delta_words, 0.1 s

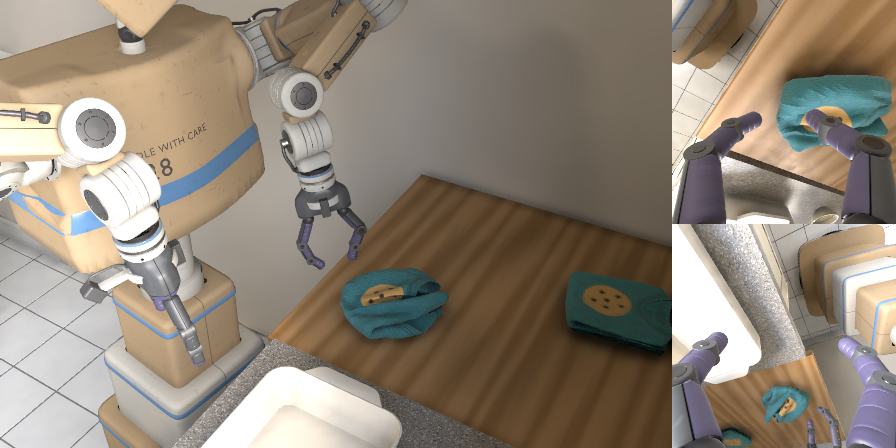R -214 636 649, 12 99 8, -57 0 82, 106, tips 0 -62 146, 0 61 146. L -1 728 918, 19 98 -8, 97 -17 19, 41, tips 0 29 146, 0 -29 146. Base. Camera 1720, 0 58 81, 100 0 0

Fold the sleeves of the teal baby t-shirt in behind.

R away 1 tipaway 0 open 1t500500500i500501500 L left 3 near 13 cw 2 open 1t500500500i500500500 B499498521
